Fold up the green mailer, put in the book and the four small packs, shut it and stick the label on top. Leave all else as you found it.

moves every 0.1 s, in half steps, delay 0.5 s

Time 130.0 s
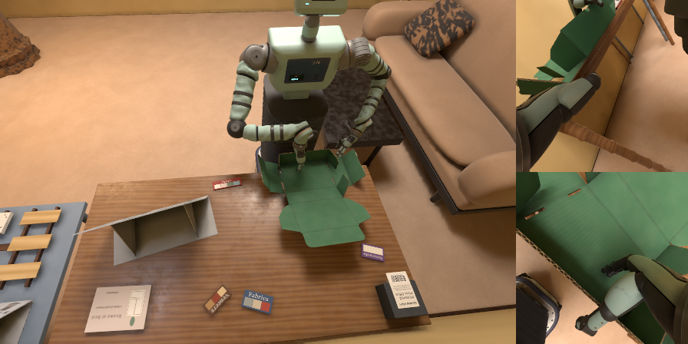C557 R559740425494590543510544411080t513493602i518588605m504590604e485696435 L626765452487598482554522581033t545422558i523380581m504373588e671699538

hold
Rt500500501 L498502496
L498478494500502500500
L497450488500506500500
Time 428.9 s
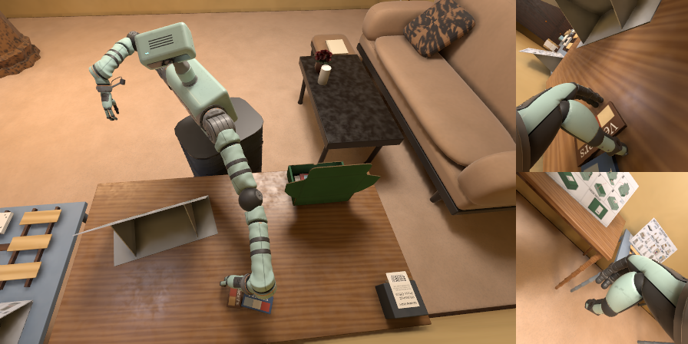C557 R331712472501600500502500400030t513518605i518560605m503561605e347672566 L488746284500600500600500491072t513503605i518418606m504418605e502700350

Lt500489500i500511500m500512500
Lt500494500i500510500m500502500
Lt501486498i500507499m500503499
Lt502469493i500516497m500508498
Lt504457485i499525493m500514496
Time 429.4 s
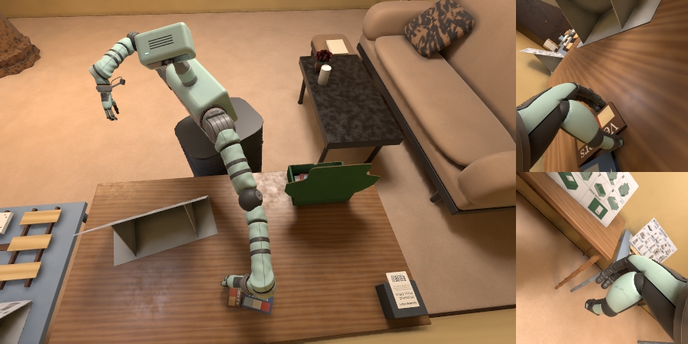C557 R331712472501600500502500400030t513518605i518560605m503561605e347672566 L488746284500600500600500491049t513492605i518430606m504431605e502700351

Lt503459486
Lt504458484i499529491m500518495
hold
hold
hold
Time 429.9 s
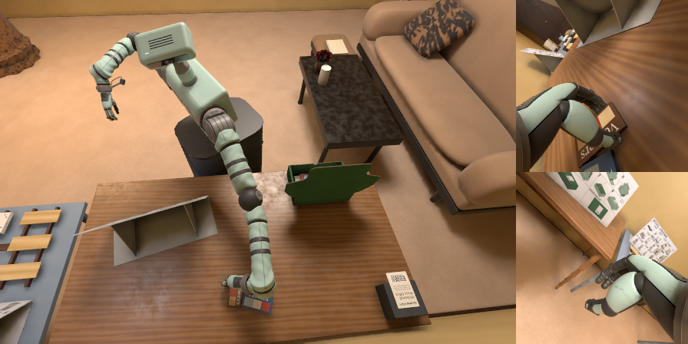C557 R331712472501600500502500400030t513518605i518560605m503561605e347672566 L488746284500600500600500491044t513489605i518433606m504432605e502700350

L502470500
L502438500
L502426502
L500430502
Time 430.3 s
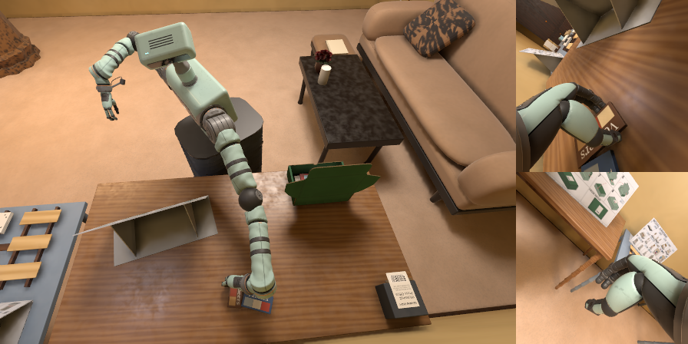C557 R331712472501600500502500400030t513518605i518560605m503561605e347672566 L488746284500600500600500491043t513489605i516433605m503433605e502700350

L500458502
Lt502457484
hold
hold
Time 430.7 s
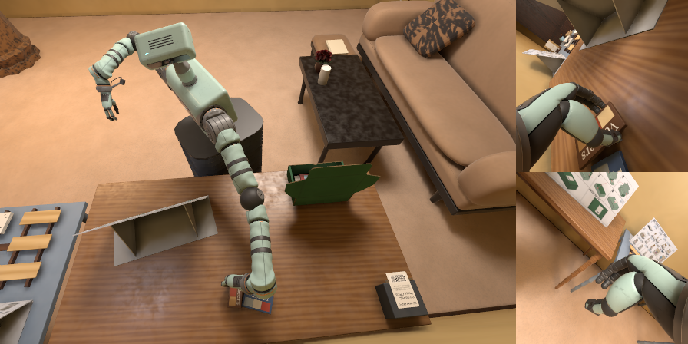C557 R331712472501600500502500400030t513518605i518560605m503561605e348672566 L488737284500600500600500491043t514489605i516433605m503433605e505697351

L501456504
L499412506498498500500
L497402510494494499500
L494402511490492501500e527468510
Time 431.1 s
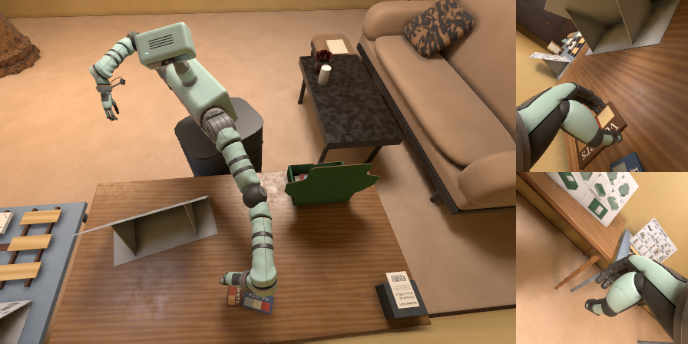C557 R331712472501600500502500400030t513518605i518560605m503561605e347672566 L488730284500600500600500491043t513489605i516433605m503433605e505695350

L492404513488490502500e526472514
L492404515486488502500e525472511
L492404515486488502500
L490404515486488500500
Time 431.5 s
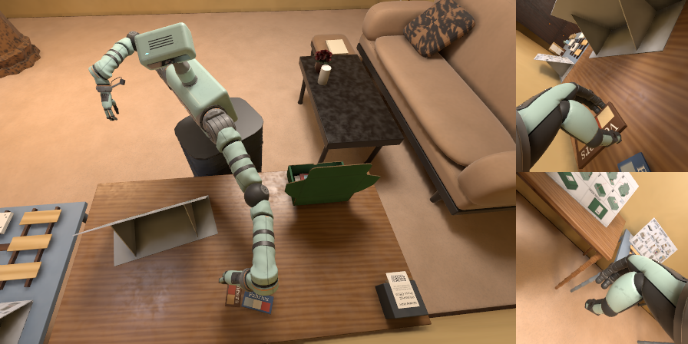C557 R331712472501600500502500400030t513518605i518560605m503561605e348672566 L488714285501600497600499494043t512489605i516433605m503433605e510689351

L490402517486488500500
L490402517486488502500
L490404515486488502500
L492406515486488500500
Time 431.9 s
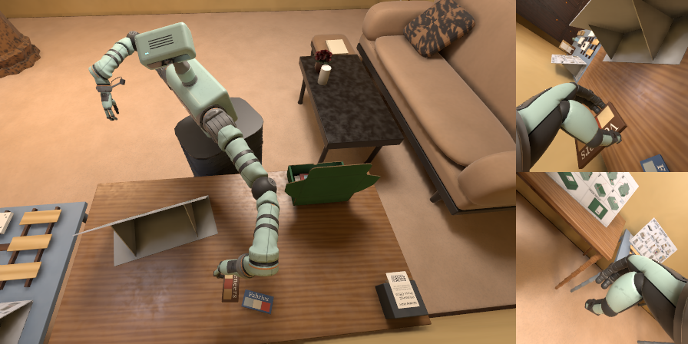C557 R331712472501600500502500400030t513518605i518560605m503561605e347672566 L486692287500599486600500502043t512489605i516433605m503433605e515683354

L492404515484488500500
L492410515486488500500
L494448511492492501500
L499486504
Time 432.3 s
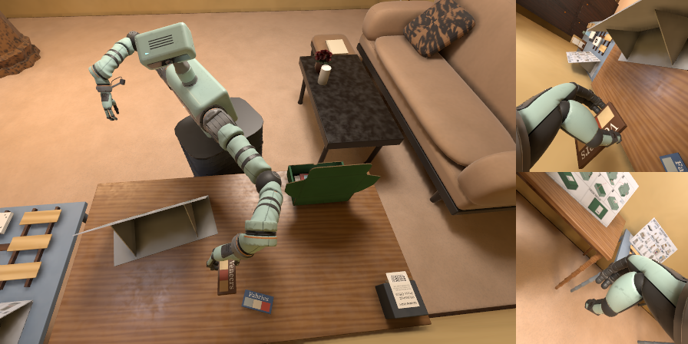C557 R331712472501600500502500400030t513518605i518560605m503561605e347671566 L484673289501597477599501511043t512489605i516433605m503433605e517674355

L502500500
hold
Lt502457484
hold
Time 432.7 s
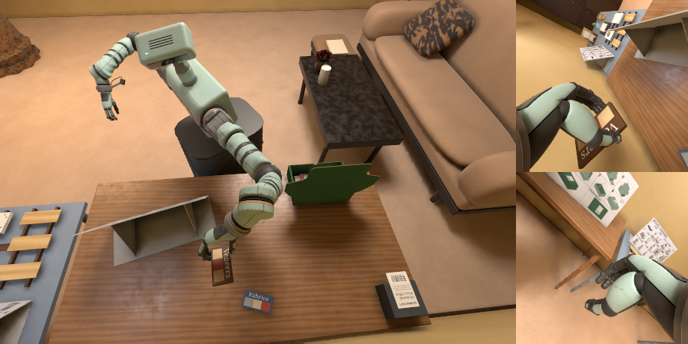C557 R331712472501600500502500400030t513518605i518560605m503561605e347671566 L482653292504594467598503519043t512489605i516433605m503433605e516666354

B497497504
B490489515
B480479530
B471469543
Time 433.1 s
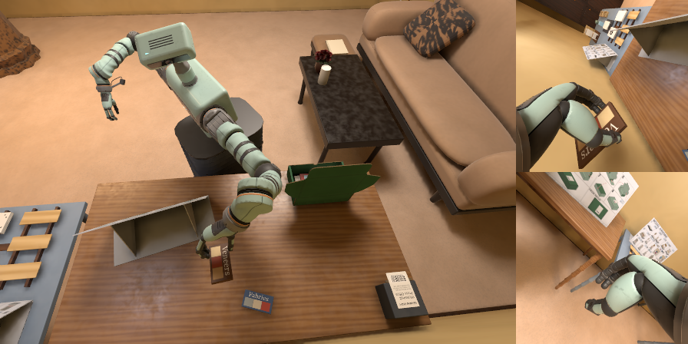C557 R331712472501600500502500400030t513518605i518560605m503561605e347672566 L482652291504594466598503520043t512489605i516433605m503433605e516666354

B466462551
B464460554
B466463551
B472468543
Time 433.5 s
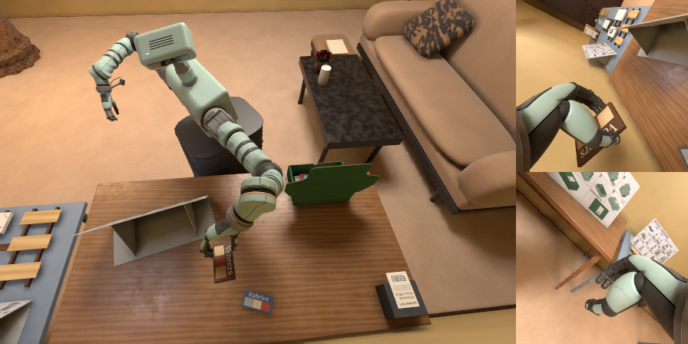C557 R331712471501600501505501400030t513518605i518560605m503561605e344672567 L488653295505594467597503523043t510489604i516434605m503433605e523666364

B480477531
B489489516
Lt505458484i501528492 B494501508
B492511514
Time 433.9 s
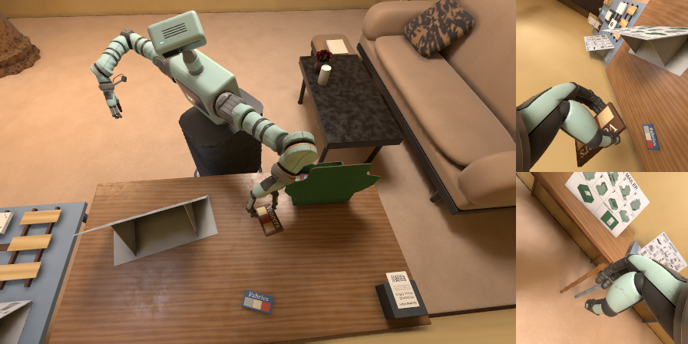C557 R336712477500600500521500402030t513518605i518560605m503561605e333672571 L518651328510594467592504538043t510489604i516434605m503433605e541666399

B485521525
B477530536
Lt506458485i498526492 B471537546
B466542554
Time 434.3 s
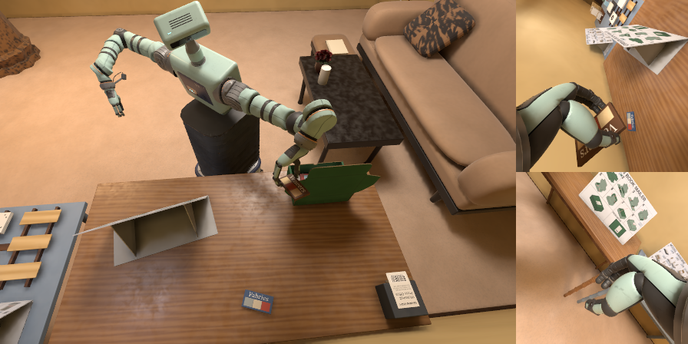C557 R336712479501600500528500404030t513518605i518560605m503560605e328671571 L530651345513594468589503545043t510489604i516434605m503433605e548666413

B462546560
B460549563
B461548562
B463545559
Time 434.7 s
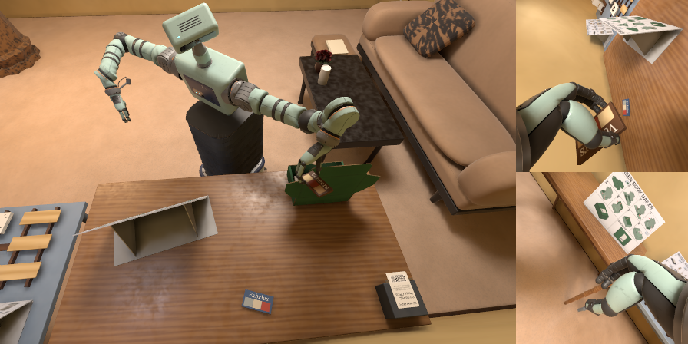C557 R353712467501600501537500407030t513518605i518560605m503561605e339671558 L559652351516594470585503553043t510489604i519434605m503433605e574666424

Lt507458485 B465542554
B471536546
B477529537
B484520525
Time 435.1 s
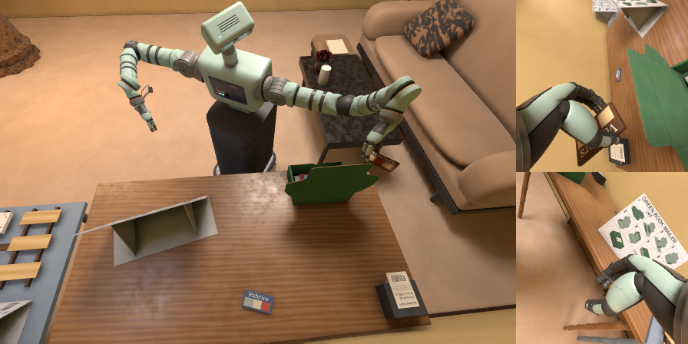C557 R396712449500600501555501417030t513518605i518560605m503561605e359671537 L621653378521594474572503570043t511490604i518434605m503433605e615666450

B492510512
hold
hold
hold
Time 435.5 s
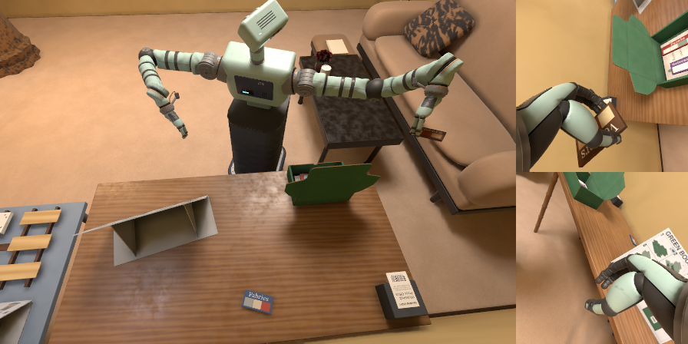C557 R427712443500600501567501426030t513518605i518560605m503561605e378672524 L661652406524594477561504579043t513490605i518434605m503434605e644666475

hold
hold
hold
hold
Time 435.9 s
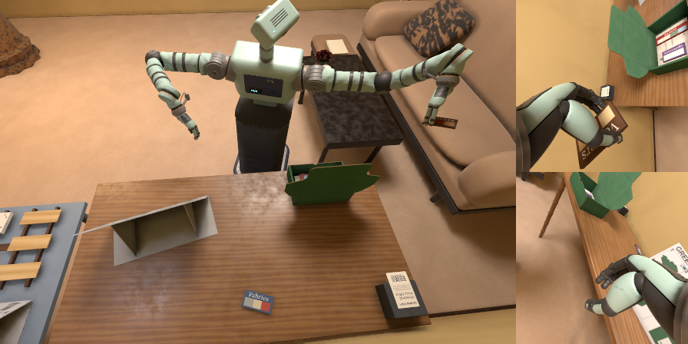C557 R431713441500600501569500427030t513518605i518560605m503561605e381672522 L665652409525594478559503581043t514490605i518434605m503434605e648666479

hold
hold
L494504502500502500500
L467528499504510502500t503458485m501516495
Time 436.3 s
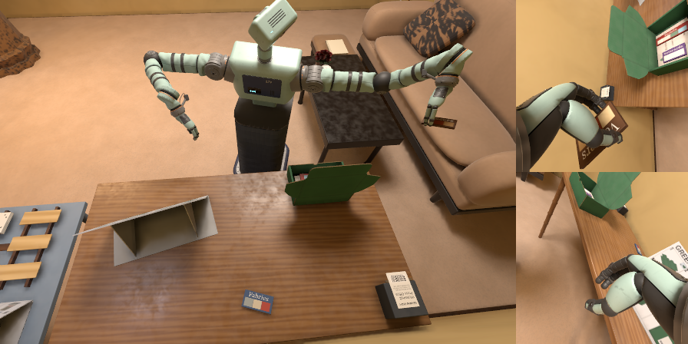C557 R432712442500600501569500427030t513518605i518560605m503561605e381671522 L666652410525594478559503581043t514490605i518434605m503434605e648666479

L438552495508520504500
L424560494510526505500
L421562494510526505500
L421562494511526507500
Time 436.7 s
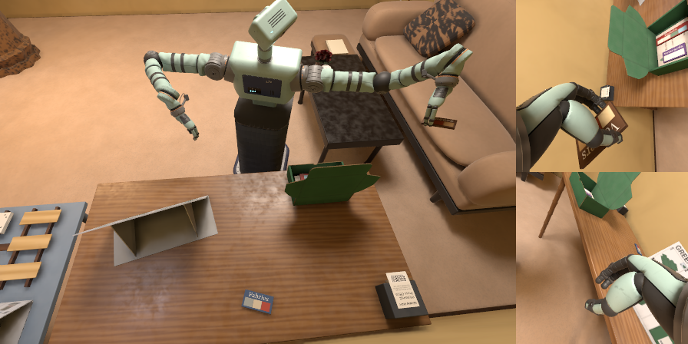C557 R431712442500600501569500427030t513518605i518560605m503561605e381671522 L665652409525594478559503580043t514490605i518434605m503434605e648666479

L424562494509526508500
L424562494509526508500
L423562492511526507500
L423564492510526505500
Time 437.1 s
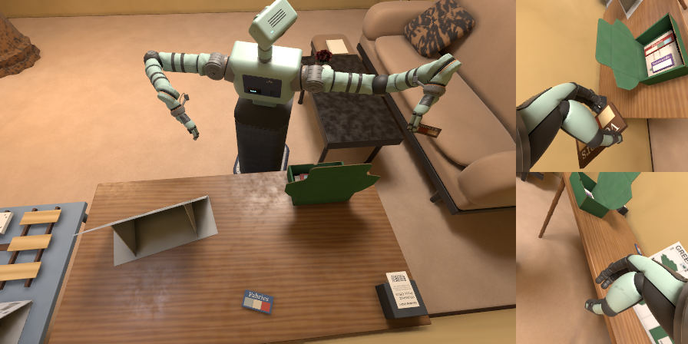C557 R431712442500600501569500427030t513518605i518560605m503561605e381671522 L649665408520596481572499569043t513490605i518434605m504434605e649673481

L421564494508526506500
L421562494509526508500
L423562492511526507500e492514472
L423562492508526506500e491512468
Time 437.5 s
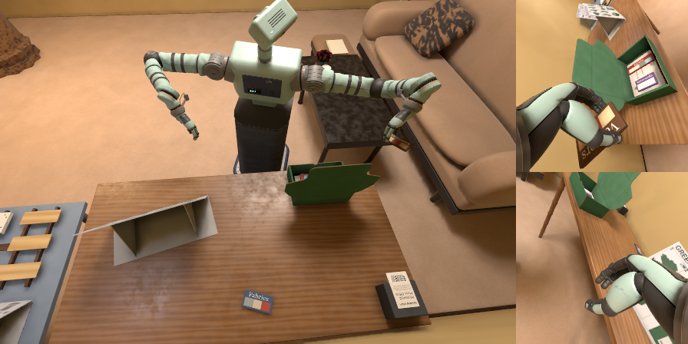C557 R431712442500600501569500427030t513518605i518560605m503561605e381671522 L634677406513598485583498556043t513490605i518434605m504434605e649678481

L423562492508526506500e491506468
L425564493510524505500e488510461
L430566491508522506500
L441576492505520506500t502457485
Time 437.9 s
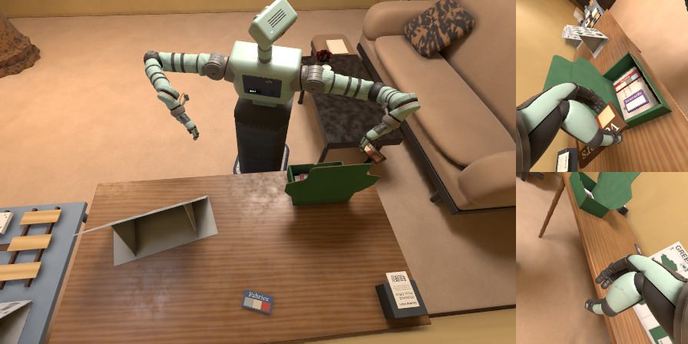C557 R431712442500600501568500427030t513518605i518560605m503561605e381671522 L615693404506599492593497536043t513490605i518434605m504434605e647681477

L454586492504516505500
L474594491503508503500
L491596492
L497584497
